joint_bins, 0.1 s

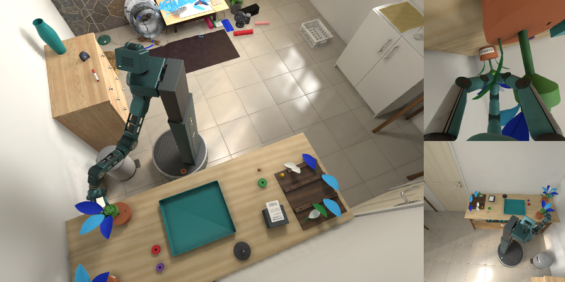R joints -73 47 72 2 -73 -71, 194 695 155, -40 84 -37, -76 -8 65, 3, tips 0 -10 152, 8 5 152, -9 5 151. Torso joints 556. Base. Camera -456 724 1478, 8 -40 -92, -99 -17 -1

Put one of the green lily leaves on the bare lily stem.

128 128 127 128 129 128 0 128 128 128 128 128 128 128 128 129 128 128 128 128
